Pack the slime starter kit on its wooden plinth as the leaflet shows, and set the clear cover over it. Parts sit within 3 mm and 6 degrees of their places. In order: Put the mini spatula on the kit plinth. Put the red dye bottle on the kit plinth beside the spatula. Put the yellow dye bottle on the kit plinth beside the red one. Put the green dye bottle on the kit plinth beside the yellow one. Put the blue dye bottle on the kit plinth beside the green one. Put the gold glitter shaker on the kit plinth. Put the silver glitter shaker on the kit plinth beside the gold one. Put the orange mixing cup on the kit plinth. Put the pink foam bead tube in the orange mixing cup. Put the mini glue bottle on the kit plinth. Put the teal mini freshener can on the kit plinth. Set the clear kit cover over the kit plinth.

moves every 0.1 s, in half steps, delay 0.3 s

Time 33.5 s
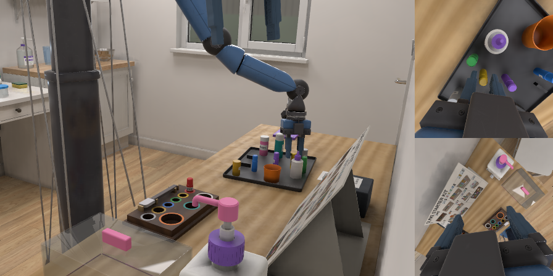C517 R520507425513599491407508463094e452478474 L584614578501599485400500496030e513517592

L500496500
L499478498500500500495
L494456496
L475442480
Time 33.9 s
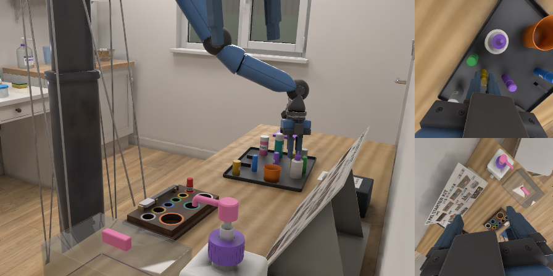C517 R520507425513599491407508463094e452478474 L584614578501599485400500496016e513517592

L451438464
L431454448
L421472439
L416486437
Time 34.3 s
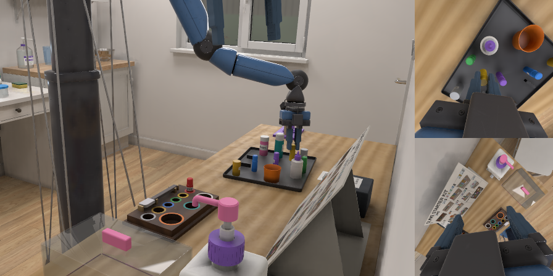C517 R520507425513599491407508463094e452478474 L580604575501599485400501496016e505522592

L415492435
L415492433
L415492435
L415492435
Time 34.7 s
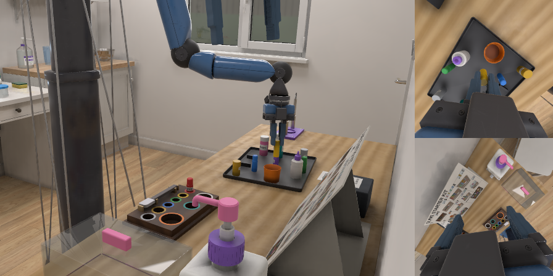C517 R520507425513599491407508463094e452478474 L560597560501599485400501496016e483529590

L415490435
L415490435
L417492434
L417492434
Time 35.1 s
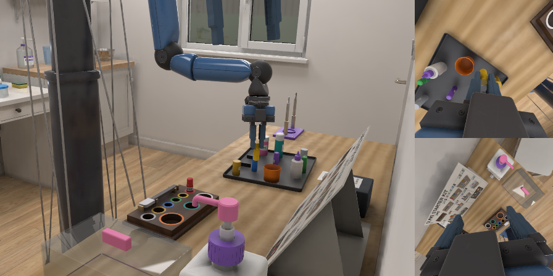C517 R520507425513599491407508463094e452478474 L544596547501599485400501496016e473531591

L415492435
L415492435
L415492435
L417492432
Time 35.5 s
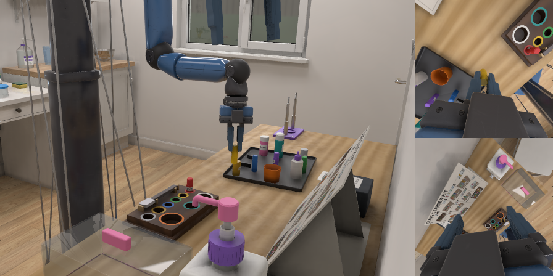C517 R520507425513599491407508463094e452478474 L526594533502599486400501496016e466531595

L417494432
L417504434
L424520440
L443540454
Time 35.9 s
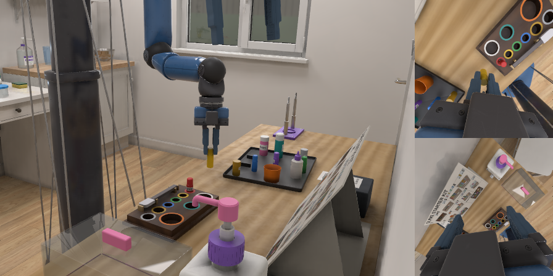C517 R520507425513599491407508463094e452478474 L507592519502599485400501496016e464531596

L462556470
L481554486
L494544496
L499528498
